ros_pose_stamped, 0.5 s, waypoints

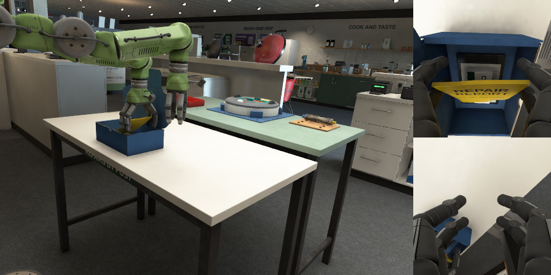R 563 -305 172, -1 0 -100, -76 -64 1, 43, tips 18 -30 147, 18 29 146, -18 30 146, -18 -29 146. L 561 -88 96, 0 0 -100, -100 -1 0, 96, tips 18 56 147, 18 -56 147, -18 -56 147, -18 56 146. Base. Camera -56 -1027 389, 70 65 -28, 69 -72 7
right_pose: {position: {x: 0.5627, y: -0.3052, z: 0.1716}, orientation: {x: 0.907, y: -0.422, z: -0.002, w: 0.003}}
right_gripper: {position: 0.0431}
right_thumb: {thumb_x: 0.0184, thumb_y: -0.0296, thumb_z: 0.1465}
right_index: {index_x: 0.0184, index_y: 0.0295, index_z: 0.1463}
right_middle: {middle_x: -0.0184, middle_y: 0.0297, middle_z: 0.1464}
right_ring: {ring_x: -0.0184, ring_y: -0.0295, ring_z: 0.1463}
left_pose: {position: {x: 0.5609, y: -0.0882, z: 0.0958}, orientation: {x: -0.711, y: 0.704, z: 0.000, w: 0.001}}
left_gripper: {position: 0.0960}
left_thumb: {thumb_x: 0.0184, thumb_y: 0.0560, thumb_z: 0.1466}
left_index: {index_x: 0.0184, index_y: -0.0560, index_z: 0.1467}
left_middle: {middle_x: -0.0184, middle_y: -0.0562, middle_z: 0.1468}
left_ring: {ring_x: -0.0184, ring_y: 0.0564, ring_z: 0.1464}
base: {forward: 0.0000, left: 0.0000, turn_left: 0.000}

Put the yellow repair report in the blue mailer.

right_pose: {position: {x: 0.5628, y: -0.3055, z: 0.1715}, orientation: {x: 0.907, y: -0.422, z: -0.002, w: 0.003}}
right_gripper: {position: 0.0435}
right_thumb: {thumb_x: 0.0184, thumb_y: -0.0305, thumb_z: 0.1467}
right_index: {index_x: 0.0184, index_y: 0.0297, index_z: 0.1465}
right_middle: {middle_x: -0.0184, middle_y: 0.0301, middle_z: 0.1464}
left_pose: {position: {x: 0.5623, y: -0.0835, z: 0.0857}, orientation: {x: -0.711, y: 0.704, z: 0.000, w: 0.001}}
left_gripper: {position: 0.0962}
left_thumb: {thumb_x: 0.0184, thumb_y: 0.0562, thumb_z: 0.1466}
left_index: {index_x: 0.0184, index_y: -0.0555, index_z: 0.1465}
left_middle: {middle_x: -0.0184, middle_y: -0.0558, middle_z: 0.1470}
left_ring: {ring_x: -0.0184, ring_y: 0.0554, ring_z: 0.1474}
base: {forward: 0.0002, left: 0.0000, turn_left: 0.000}
